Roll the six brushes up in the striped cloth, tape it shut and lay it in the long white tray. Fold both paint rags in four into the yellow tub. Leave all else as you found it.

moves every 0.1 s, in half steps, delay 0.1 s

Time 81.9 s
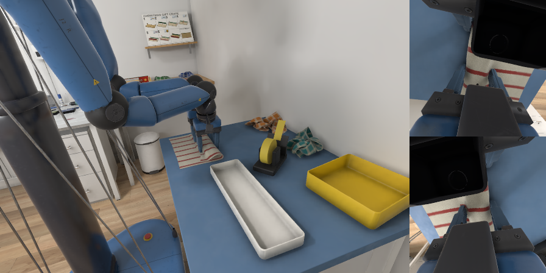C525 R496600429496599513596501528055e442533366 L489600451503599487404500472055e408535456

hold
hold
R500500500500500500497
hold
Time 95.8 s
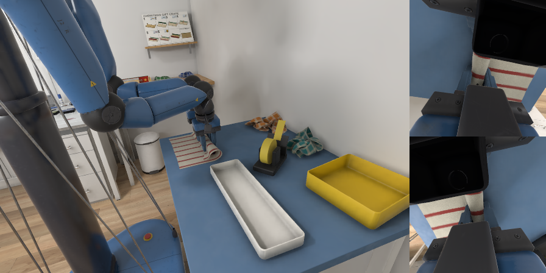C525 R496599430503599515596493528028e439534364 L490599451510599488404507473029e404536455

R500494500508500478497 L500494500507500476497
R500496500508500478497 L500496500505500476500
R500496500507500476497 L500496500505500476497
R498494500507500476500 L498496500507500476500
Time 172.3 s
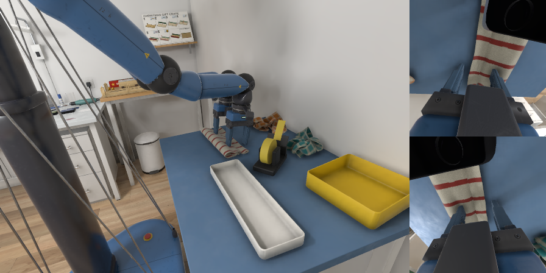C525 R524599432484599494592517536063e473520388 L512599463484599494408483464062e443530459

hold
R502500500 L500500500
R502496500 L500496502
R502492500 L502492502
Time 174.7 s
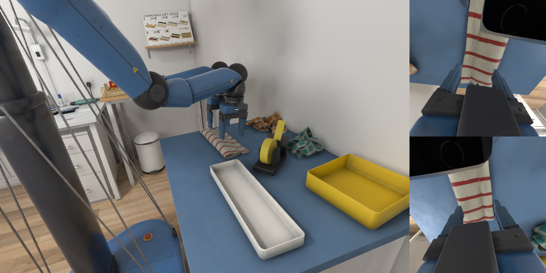C525 R519590432488599500592511537071e464528382 L508590461491599492407489464071e434535458

R490496500 L491498494500500498500
R489496498502500498500 L491496494
R487498498 L491496496500500498500
R487496498502500500500 L491496496499500496500
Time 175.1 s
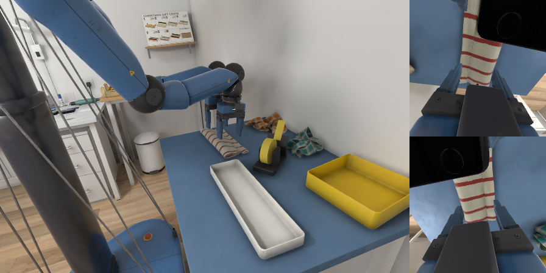C525 R517589432490599501593509537071e462529380 L506589459493599492407490464071e431536458

R490496500504500499503 L491498494499500496503
R490498500 L493498493
R490498500502502498500 L493498493500500498500
R490498500504502497500 L491498494497500496500
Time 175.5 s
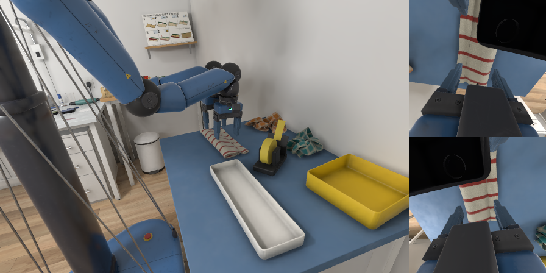C525 R514588432490599503593508537073e459531379 L504589458495600491407492464071e428537457

R490498500504500499500 L491498494
R488498500 L491498494499500496500
R488498500504500499500 L491498494
R490500500504500497500 L491500494500500498500
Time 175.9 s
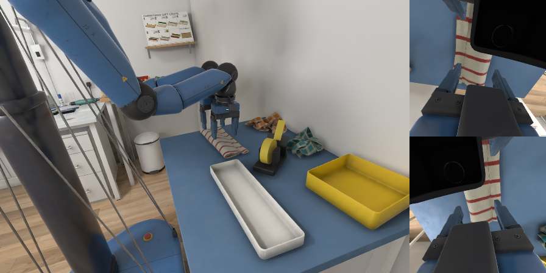C525 R512588432491599505593506536074e457533377 L502589457498600490407494464074e425538457

R492504502504500497500 L494502493497500496500
R493506504 L497506495497500496503
R494508501504500499500 L497508496499498496500
R494510501506500499500 L497510496499500496500
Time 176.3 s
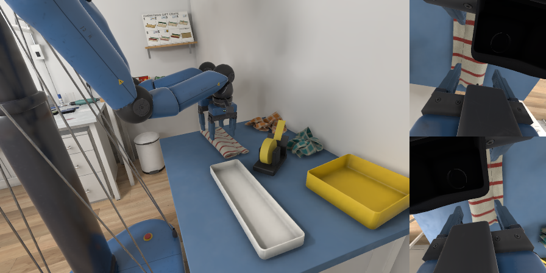C525 R510589432493599508593504537074e454534375 L501589455500599489407496464074e422539457

R494510501504500497500 L497510495497500496500
R495508503504500497500 L495508495497500496500
R495508503504500499500 L495508497499500494500
R494508501504500499500 L497508496
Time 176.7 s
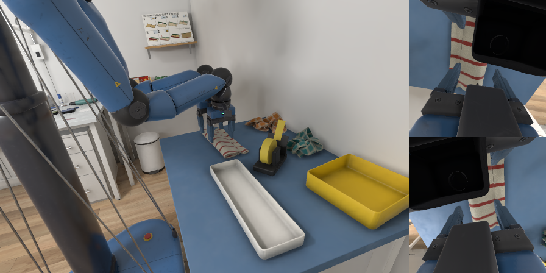C525 R509591433494599511593501537074e452535374 L500592454503599488407499464077e419540457

R498510500 L500510498
R500512500 L500512500
R500510500 L500510500
R500510500 L500510500
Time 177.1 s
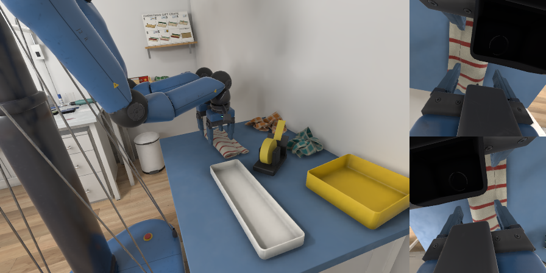C525 R508594433495599513593500537074e451536373 L500594454504599488407500464077e418540456

R500510500 L500512500
R500510500 L500510500
R500510500 L500510500
R500510500 L500510500500500498500
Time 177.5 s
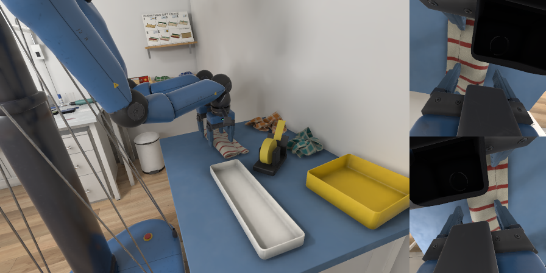C525 R508596433495599513593500537074e451536373 L500596454504599488407500464077e418540456

R500510500 L500510500
R500512500 L500510500
R498508500 L498508500
L500504500
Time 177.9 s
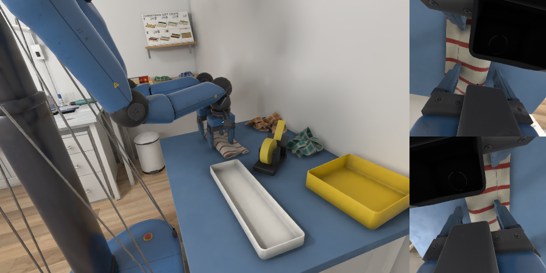C525 R508599433495599513593500537074e451535373 L500599454505599487407500464077e417540456

R500500500
hold
hold
R502500502500500500495 L502500500500500500492
R504502501500500500488 L504502501500500500485
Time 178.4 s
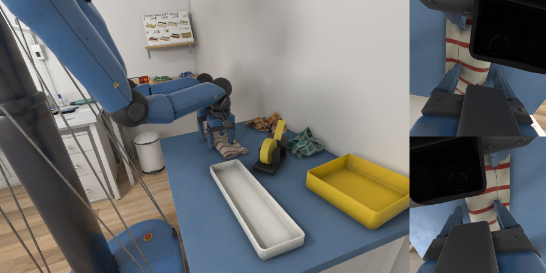C525 R508599433495599513593500537074e451535373 L500599454505599487407500464077e417540456

R506504501 L506502501
R506502501 L506502501
R504500501
hold
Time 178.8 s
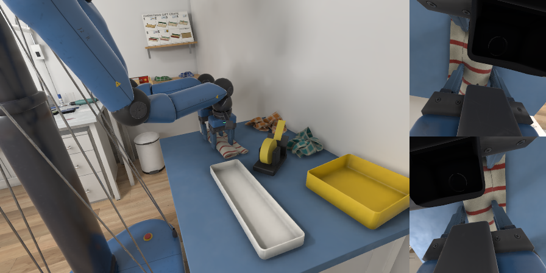C525 R510599433495599513593500537062e452535374 L502600454505599487407500464062e419540457

hold
hold
hold
R500500500500500500496 L500500500500500500496
hold
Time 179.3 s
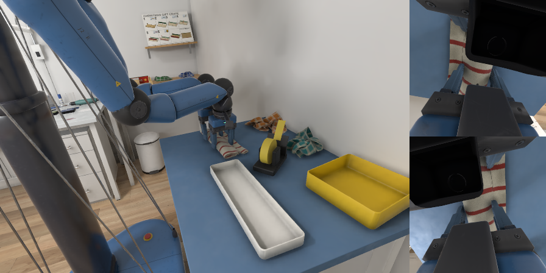C525 R510600433495599513593500537062e453535374 L502600454505599487407500464062e419540457

hold
R500500500500500500496 L500498500500500500496
L500498500500500500496
R500500500500500500496 L500500500500500500496
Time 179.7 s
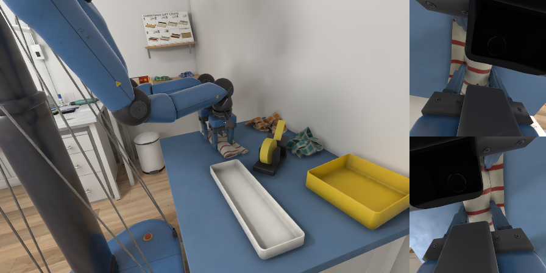C525 R510600433495599513593500537054e453535374 L502600454505599487407500464054e419540457

L500500500500500500496
R500500500500500500496 L500500500500500500496
hold
R500500500500500500496 L500500500500500500496
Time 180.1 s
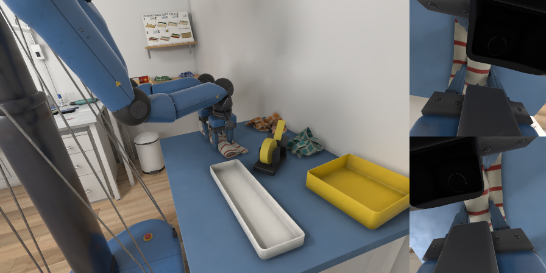C525 R510599433495599513593500537049e453535374 L502600454505599487407501464050e419540457

hold
R496502499500500500500 L496502499498500502496
hold
R493500497500500500496 L494498499500500500496
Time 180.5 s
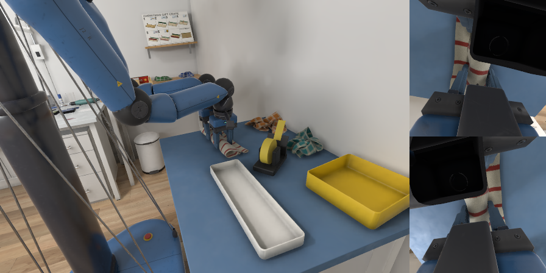C525 R510600433495599513593500537046e453535374 L502600454505599487407500463044e419540457

R498500498
R500500500500500500496 L500500500500500502496
L502500500
R502500500500500500496 L502500500500500500496
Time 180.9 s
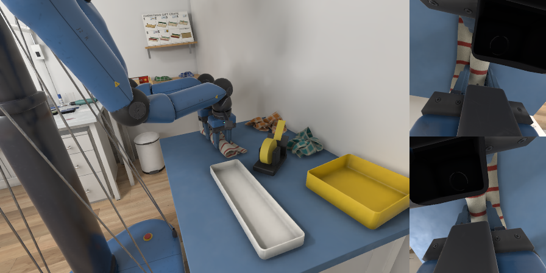C525 R510599433495599513593500537038e452535374 L501600454505599487407500463037e419540457

R500500500
L500500500500500500496
hold
R500500500500500500496
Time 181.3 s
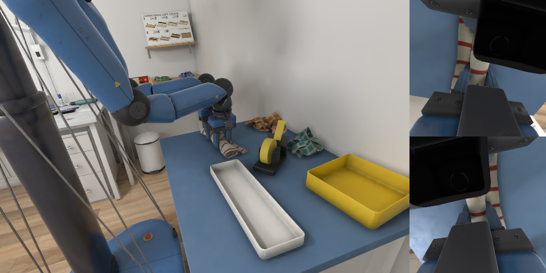C525 R510599433495599513593500537037e452535373 L502600454505599487407500464037e419540457

hold
R502500502500500500500
hold
R507500503500500500496 L506502501500500498506
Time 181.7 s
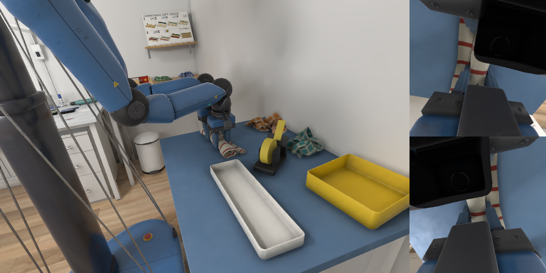C525 R509599433495599513593500537036e452535373 L501599454505599487407500464036e419540457

hold
R500502500500500500506
hold
hold
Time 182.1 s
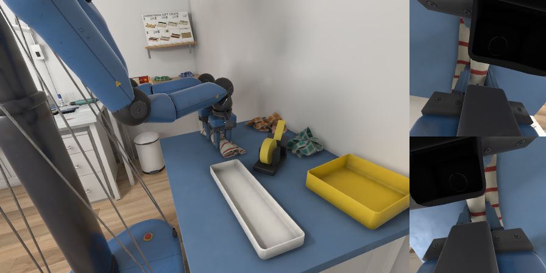C525 R510599433495599513593500537035e453535374 L502600454505599487407500464035e419540457

hold
hold
hold
L500500500500500500506
hold
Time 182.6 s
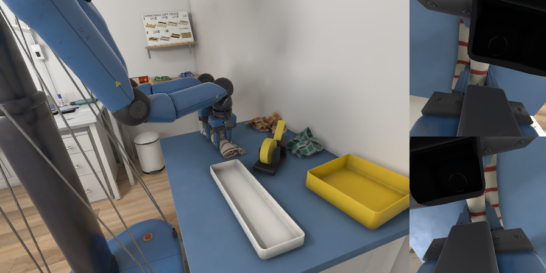C525 R510599433495599513593500537035e453535374 L502600454505599487407500464035e419540457

hold
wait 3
R500492500e500492500 L500490500e502490500
R500476500e500474500 L500474500e502474500
R500462498500500500506e500462500 L498462500500500502506e502460500
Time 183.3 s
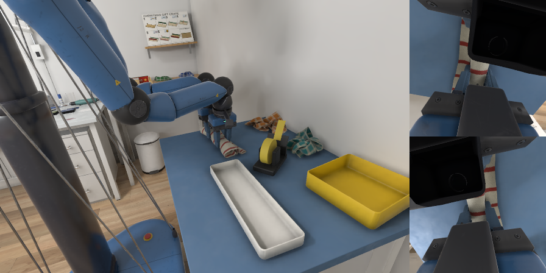C525 R510598433495599513593500537032e453534374 L502598454505599487407500464032e419539457

R498458498500500500506e500458500 L498458500500500500506e502458500
R498466500e500464500 L500464500e500464500
R500482500e500480500 L500482500e500480500
R500500500500500500496e500502500 L500500500500500500506e500502500
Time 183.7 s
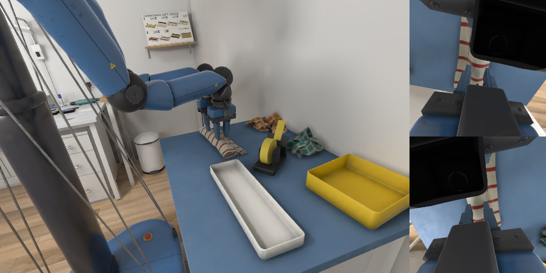C525 R510590433495599513593500537027e453526374 L502590454505599487407500464027e419530457

R500506500 L500504500500500500506
R500502500500500500496 L500500500500500500506
L500498500500500500506
R500498500500500500496 L500500500500500500506
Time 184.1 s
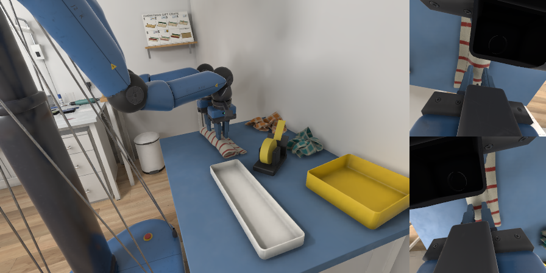C525 R510591433495599513593500537019e452526374 L502590454505599487407500464019e419531457

L500500500500500500506
R500498500500500500496 L500500500500500500506
R500500500 L500500500500500500506
R500500500500500500521 L500498500500500500517
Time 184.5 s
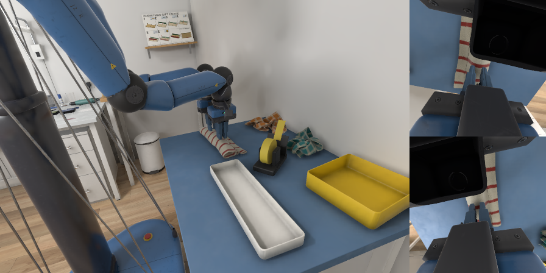C525 R510590433495599513593500537011e453526374 L502590454505599487407500464011e419531457

R498500498 L498498498
R496500499500500500533 L496500499500500500533
hold
R498500500500500500532 L498500498500500500540
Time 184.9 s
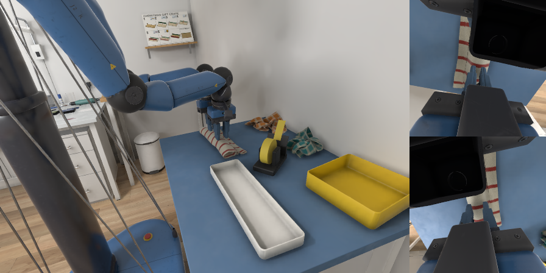C525 R509591433494599513593501537032e452526373 L501590454505599487407500464018e419531457

R498500500 L500500498500500500532
R498502500500500500511 L500504498500500500525
R500508500 L500508500
R500512498500500500507 L498512500500500500508
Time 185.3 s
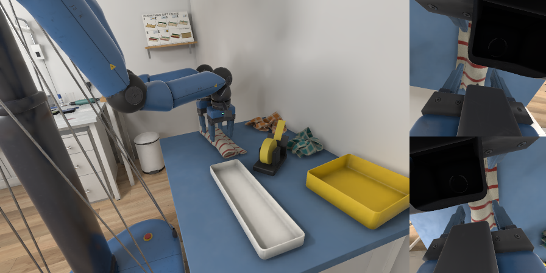C525 R509591433494599513593500537064e452526373 L501591454505599487407500464064e418531456

R500516498 L500516500
R500520500 L500520500
R500518500 L500518500
R500520500 L500520500
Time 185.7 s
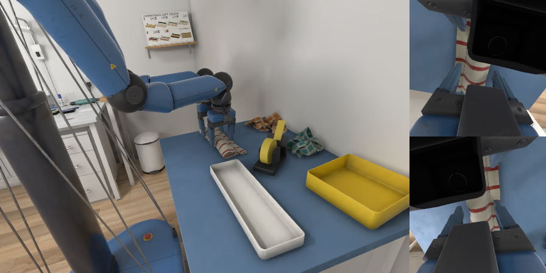C525 R509595433494599513593501537071e452526374 L501595454505599487407500464072e419531456

R500522500 L500522500
R498516500 L500516500
R500506500 L500508500
hold
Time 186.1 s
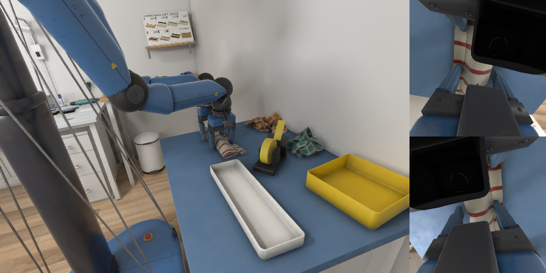C525 R509599433494599513593501537071e453526374 L501599454505599487407500464072e419531457

R500500500
hold
R500500500500500500488 L498498500500500500488
R500498500
L500500500
hold
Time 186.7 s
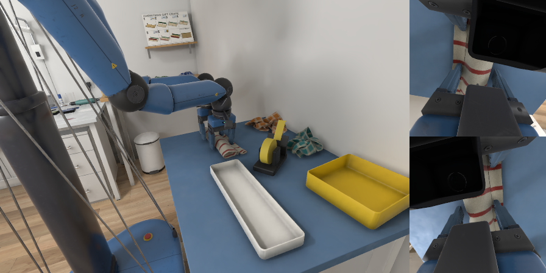C525 R509599433494599513593501537071e453526374 L501599454505599487407500464064e419531457

hold
hold
hold
hold
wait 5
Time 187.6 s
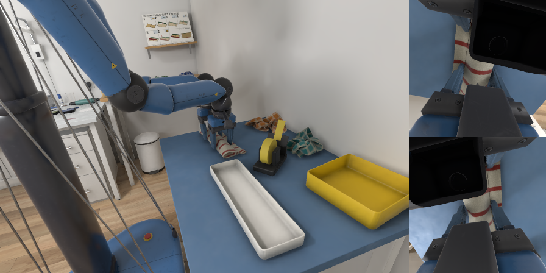C525 R509599433494599513593501537059e453526374 L501599454505599487407500464060e419531457

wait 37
R500500500500500500488 L500498500500500500490
R500498500 L500498500500500500490
R500498500500500500478 L500498500500500500490
R500498500 L500496500
R500496500500500500475 L500496500500500500490
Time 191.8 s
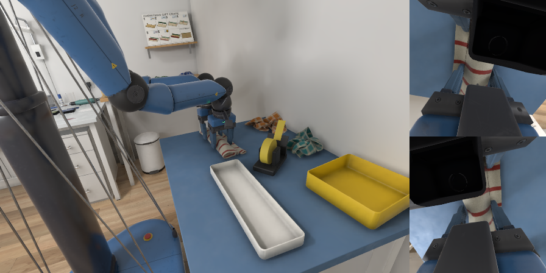C525 R509599433494599513593501537059e453526374 L501599454505599487407500464058e419531457

R500494500 L500496500500500500490
R498496500500500500495 L500494500500500500490
R498494500 L500494500500500500490
R500494498500500500495 L500494500500500500490
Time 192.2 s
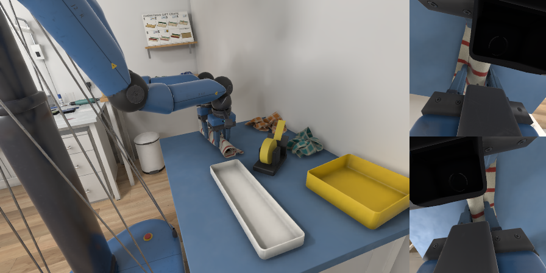C525 R509598433495599513593500537029e453526374 L501598454505599487407500464041e419531457

R500494500 L500492500500500500490
R500494500500500500493 L500492500500500500490
R500492500 L500494498
R498492498500500500490 L498494498500500500490
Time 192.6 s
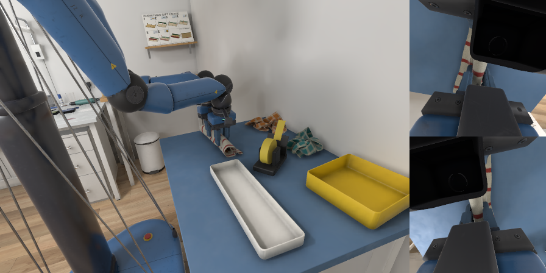C525 R509596433495599513593500536024e453526374 L501596454505599487407500464024e419531457

R496492499 L496494499
R498492500500500500490 L498494500500500500490
R498494500 L498494500
R498494500 L498494500
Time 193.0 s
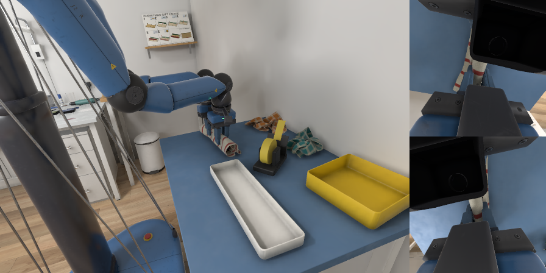C525 R509595433495599513593500536022e452526374 L501595454505599487407500464022e419531457

R498494498 L498494498
hold
R496496499 L496496499
R496496499
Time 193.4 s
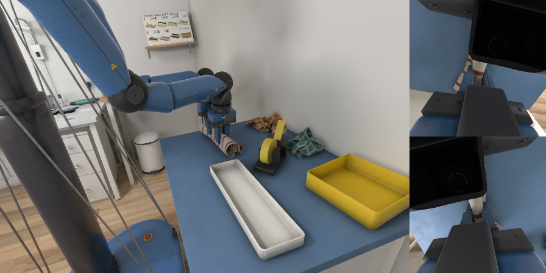C525 R509594433495599513593500537022e452526374 L501594454505599487407500464022e419531457

R498496498 L498498498
hold
L500498500
R498498500
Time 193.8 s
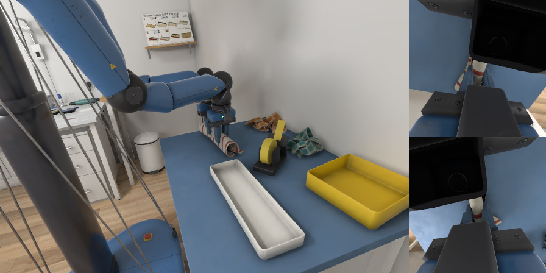C525 R509594433495599513593500537022e452526374 L501594454505599487407500464022e419531457

hold
hold
hold
hold
